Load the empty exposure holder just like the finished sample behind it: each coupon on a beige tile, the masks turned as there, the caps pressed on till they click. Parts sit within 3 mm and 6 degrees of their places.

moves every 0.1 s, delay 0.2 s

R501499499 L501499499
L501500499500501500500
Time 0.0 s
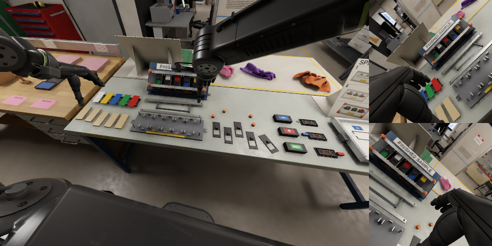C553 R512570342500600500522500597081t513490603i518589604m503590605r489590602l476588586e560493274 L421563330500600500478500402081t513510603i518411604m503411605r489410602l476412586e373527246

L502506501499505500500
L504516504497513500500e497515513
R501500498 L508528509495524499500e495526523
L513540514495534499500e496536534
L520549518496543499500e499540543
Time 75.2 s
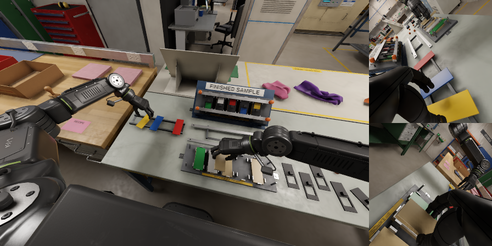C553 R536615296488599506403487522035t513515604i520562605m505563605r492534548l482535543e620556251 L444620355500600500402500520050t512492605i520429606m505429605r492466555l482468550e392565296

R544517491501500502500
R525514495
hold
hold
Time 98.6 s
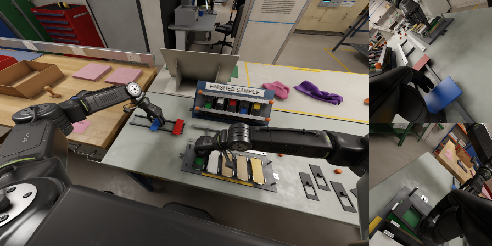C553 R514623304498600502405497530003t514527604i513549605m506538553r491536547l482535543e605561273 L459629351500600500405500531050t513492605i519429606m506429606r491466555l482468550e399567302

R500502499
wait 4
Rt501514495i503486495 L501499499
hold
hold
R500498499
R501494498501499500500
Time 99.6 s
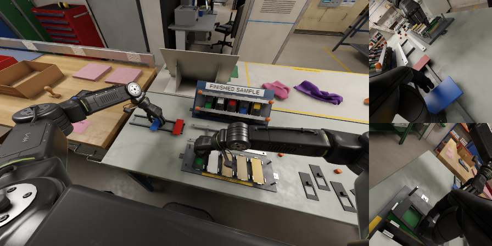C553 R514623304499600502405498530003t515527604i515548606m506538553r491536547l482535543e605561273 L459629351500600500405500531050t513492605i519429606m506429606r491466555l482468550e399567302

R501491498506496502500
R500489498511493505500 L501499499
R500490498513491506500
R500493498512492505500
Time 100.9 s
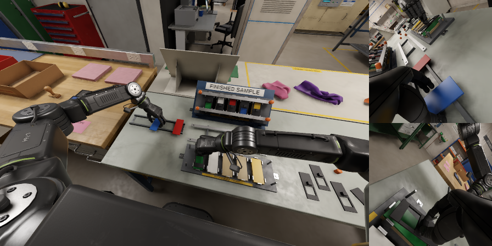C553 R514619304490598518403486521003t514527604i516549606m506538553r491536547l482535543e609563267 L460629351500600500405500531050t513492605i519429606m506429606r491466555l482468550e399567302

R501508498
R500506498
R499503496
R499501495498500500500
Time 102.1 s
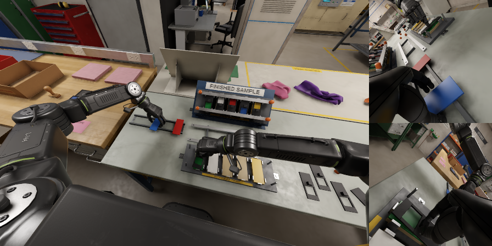C553 R515622303489599510405486528003t515528604i513549606m506538553r491536547l482535543e609562268 L460629351500600500405500531050t513492605i519429606m506429606r491466555l482468550e399567302

R498501500499500495500
hold
hold
hold
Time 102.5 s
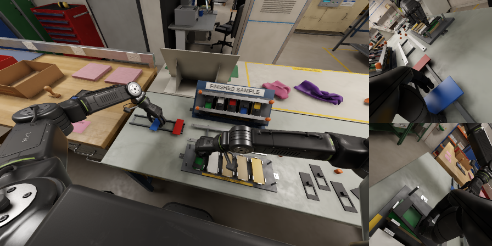C553 R514622303497600507404495529003t515527604i513549606m506538553r491536547l482535543e606561271 L460629351500600500405500531050t513492605i519429606m506429606r491466555l482468550e399567302

R500497499
R501494499501499500500t501514495
R500491498506496502500
R500489498511493504500
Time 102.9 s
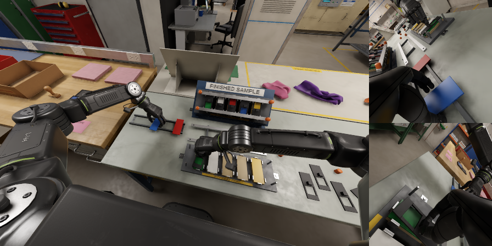C553 R514622303498600507404496528003t515527604i513549606m506538553r491536547l482535543e606561272 L460629351500600500405500531050t513492605i519429606m506429606r491466555l482468550e399567302

R500490497513491505500
R500493497513491505500
hold
R500498498505497502500t500514495
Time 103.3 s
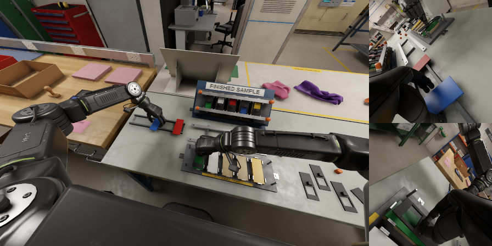C553 R514619303492598519403489520003t515528604i513549606m506538553r491536547l482535543e609560269 L460629351500600500405500531050t513492605i519429606m506429606r491466555l482468550e399567302

R500499499
hold
hold
R500500500495497500500
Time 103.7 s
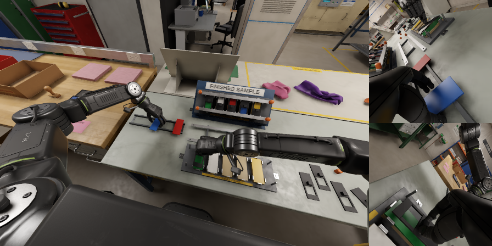C553 R514618303490597523402486516003t514528604i513549606m506538553r491536547l482535543e609561268 L460629351500600500405500531050t513492605i519429606m506429606r491466555l482468550e399567302

R500500501490494500500
R500504501490495500500
R500507501t500513495
R500507499
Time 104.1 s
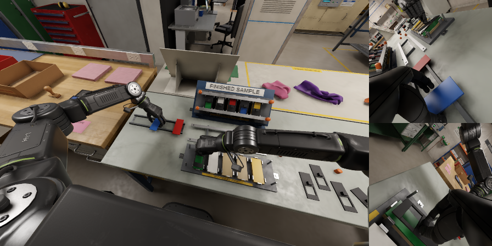C553 R514619304490598517402487514003t514528604i513549606m506538553r491536547l482535543e609559269 L460629351500600500405499531050t513492605i519429606m506429606r491466555l482468550e399567302

R500505497
R500502495
R499501495499499501500
R500502497495499501500e499495503
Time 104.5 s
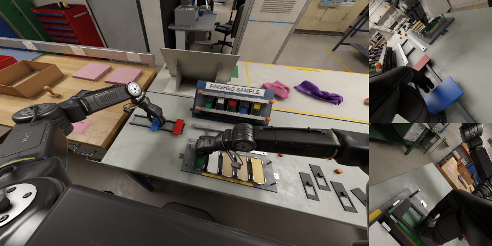C553 R514621303489599513402488513003t514527604i513549606m506538553r491536547l482535543e607558271 L460629351500600500405500531050t513492605i519429606m506429606r491466555l482468550e399567302

R501503500492499502500
R503502501493499501500
R504501500495499500500
R503500499497500495500t499513496
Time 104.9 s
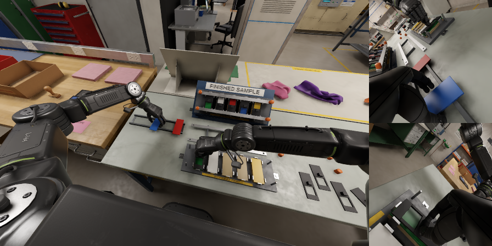C553 R514622303488599506402487512003t514527604i513549606m506538553r491536547l482535543e607557272 L460629351500600500405500531050t513492605i519429606m506429606r491466555l482468550e399567302

R500501499497500491500
R498501500498500490500
R497501500498500492500
R498501500499500495500
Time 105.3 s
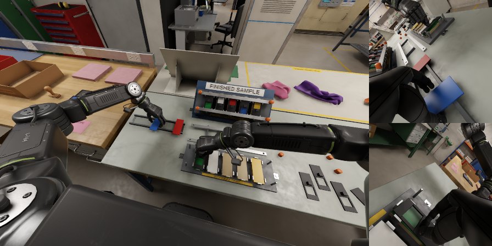C553 R514622303494600503401494513003t514527604i513549606m506538553r491536547l482535543e605555274 L460629351500600500405500531050t513492605i519429606m506429606r491466555l482468550e399567302

hold
hold
hold
R501499499t499510497i502488496 Lt500498500i500501500m499503500
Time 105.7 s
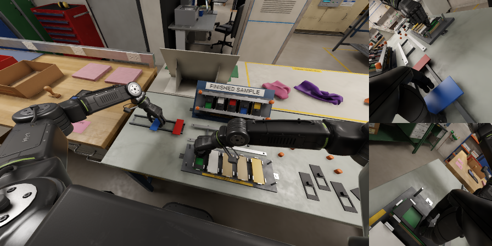C553 R514623303499600501401499513003t514527604i513549606m506538553r491536547l482535543e603554276 L460629351500600500405500531050t513492605i519429606m506429606r491466555l482468550e399567302

Rt500503499i501496499 L501500500t500492500i500507500m499509500
Rt500499500i500501500 Lt500490500i500510500m500508500
Ri500501500 Lt500496500i500506500
Rt500498500i500501500 Lt500501500i500505500m500501500
Rt500497500i500502500 Lt500495499i500503499m500504499
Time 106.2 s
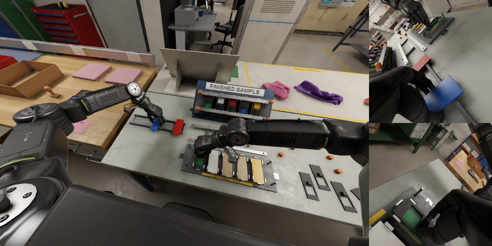C553 R514623303499600502401499513006t514526604i513551606m506538553r491536547l482535543e603554276 L460629351500600500405500531037t513486605i520436606m505436606r491466555l482468550e399567302

Rt499494500i499507499m500500501r500499501l500500501 Lt501488498i500505499m500506498r500500498l501499498
R500498499i499508499m500501503r500500503l501498502 Lt501483497i500506499m500508498
R502493498t499498500i499505499m500500504r500498505l500499504 Lr500500498
R506487497i500502500m500499507r500499503l500499503 L500497498t501488497i499509498m500507498r500500498l501500498
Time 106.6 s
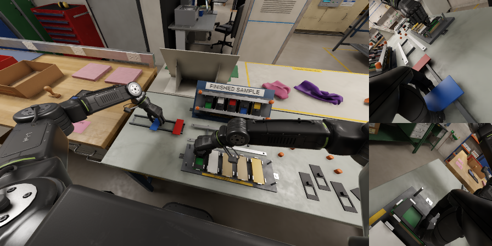C553 R514623303499600502401499513014t513521604i513556605m506538554r491536548l482534544e603554276 L460629351500600500405500531028t513481604i520440605m505441605r491466554l482467548e399567302

R520486493500502500500r500498503e516490484 L502489498t501491498i499510498m500505499r500500498
R537489489500504500500m500500502r500499503l500500501e527489470 L507479497t501494499i499507499m500503500r500500498l500500498
R558494483500507500500m499500502l501500501 L525473493500500499500i500499500m500498501r500500498l500500498
R573496479500511500500i500499500l501500501 L547471487499499498500t499502501i500499501m500500501r500500498
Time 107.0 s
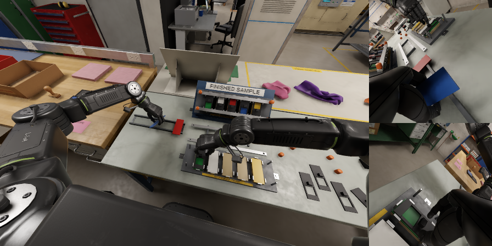C553 R519619302499600502401499514014t513521604i513559605m506537560r491534553l481533547e608551272 L460627351500600500405500531011t514472602i519448604m505448603r492466552l483467546e399566301

R582499476499516500500m500499502r500500502l501500501 L567477480499499497500t499503501m500500501r500499498l500499499e520497516
R586500475499521500500l500500501 L579483475499498496500t499505501i500496501m500496501r500499499l500499500e526499519
R586500476499525500500m500500501l500500501 L584490469500498496500r500499501l500500501
R584500476499528499500l500500501 L586495465500498495500t500506501i501495501m500494501r500501504l500501504
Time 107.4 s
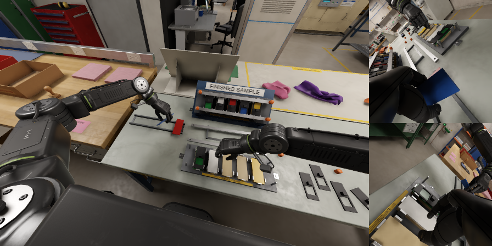C553 R543618296499600502404498529014t513521604i513558605m505536562r491533555l482533548e621550248 L478619347502600500405502530016t513475603i519446605m505446605r492465549l482466545e403565306

R580500477499530499500l500500501 L583498461500498495500i501497500l500501503
R558500482499523499500 L560499470m500498500r500500502
R534500489500514499500 L534499481500499497500r500500502l500500501
Ll500500501
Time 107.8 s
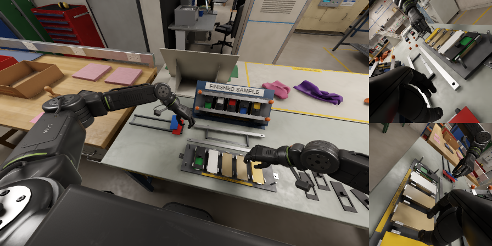C553 R565618290499600502416498554014t513521604i513558605m505537562r491533556l482533549e626551224 L501618338505600499404505528027t513480604i520441605m505440606r492466553l482467548e411566311

Lr500500502l500500501
Ll501500501
Ll501500501
L497499500t500504500i500496500m500496500
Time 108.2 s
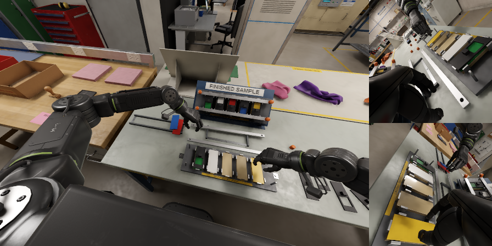C553 R571618288499600502420498560014t513521604i513558605m505537562r491533556l482533549e626551214 L507618335507600499404507527028t513481604i520440605m505440605r492466555l482467549e415568312

R499499499 L491499505500498499500t500510500i500490500m500490500l500500501
L482499512499496499500t500510500i500490500m500490500
L469500523498493498500
L458500531497491497500
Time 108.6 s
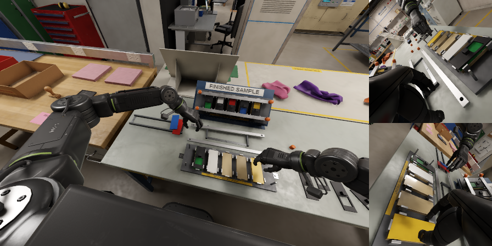C553 R571618289500600502420499560014t513521604i513558605m505537562r491533556l482533549e625551214 L504618336508600499404508526044t513488605i520432605m505432605r492466555l482467550e414568312

L451500536496489496500
L451501536497489495500
L458503530497491496500
L469503521498493497500e490499494
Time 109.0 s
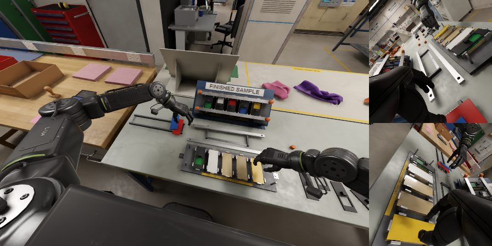C553 R571618289500600502420499560014t513521604i513558605m505537562r491533556l482533549e626551214 L491618347512599496402512515049t513491604i520430605m505430605r492466555l482467550e407569308

L482502512
hold
hold
hold
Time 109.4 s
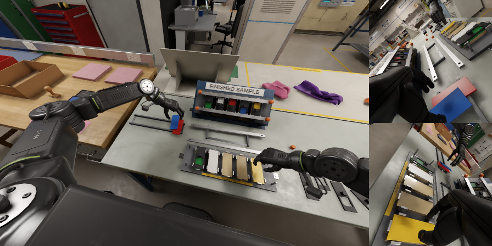C553 R571618289500600502420499560014t513521604i513558605m505537562r491533556l482533549e626551214 L484619352515599495402515509049t513491604i520430605m506430605r492466555l482467550e404568306

hold
L500506498501500501500
L500513496502499501500
L500520496
L500521497
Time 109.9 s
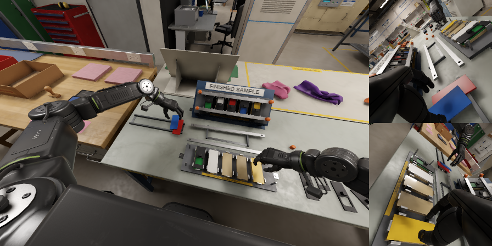C553 R571618289500600502420499560014t513521604i513558605m505537562r491533556l482533549e626551214 L484621352514599496401515509049t513491604i520430605m505430605r492466555l482467550e404569306

L500518498
L500514499
hold
L499504499
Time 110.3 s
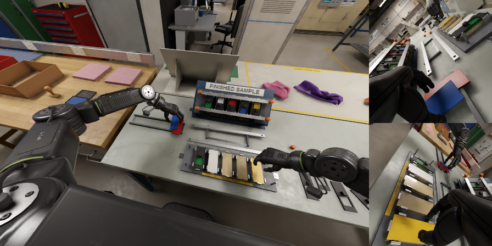C553 R571618289500600502420499560014t513521604i513558605m505537562r491533556l482533549e626551214 L484627352514599497401514508049t513491604i520430605m505430605r492466555l482467550e405571305

hold
hold
R506500497500505500500 Lt500494500i500506500m500506500
R515500495500510500500 L500500500i500511500m500511500
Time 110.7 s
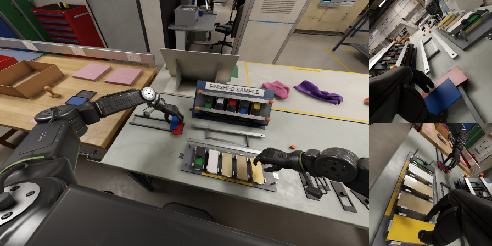C553 R571618289500600502420499560014t513521604i513558605m505537562r491533556l482533549e626551214 L484628352514599497401514508049t513491604i520430605m505429605r492466555l482467550e405572305

R529499491500520500500 Li500505500
R541499488500528500500 L499501500t500496500i500505500m500505500
R551499485500535500500 Lt500501500i499500500
R557499483500539500500 Lt500494500i499504500m500501500l500500499
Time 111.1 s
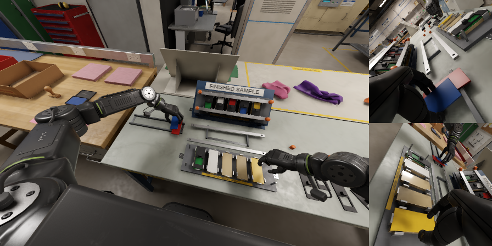C553 R578618287500600502432498573014t513521604i513558605m505537562r491533556l482533549e624551206 L484627352514599497401515508038t513487605i520437605m505437605r492466555l482467550e405572305

R561499483500542500500e482502451 Lt501488498i499506499m500505499r500500497l500500498
R563499482499543500500 Lt501484497i499508498m500507498l501500498
R563500482499543500500 Ll501500498
R563500482499543499500 L499500499t501486497i499510498m499509498r500500498l501499498
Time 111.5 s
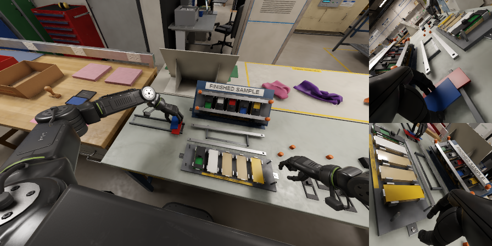C553 R595618282500600502464498593014t513521604i513558605m505537562r491533556l482533549e621551194 L484627352514599497401515508036t512485605i520437605m506436605r492466554l482467549e405572306

R563499482500543499500e485508475 L500492499m499508499r500500498
R564499482500544499500e487511480 L504484496r500500498l500500498
R563499482500544499500 L517477486501501500500t501485497r500500498l500500498
R564499482500544499500 L531475473501502500500
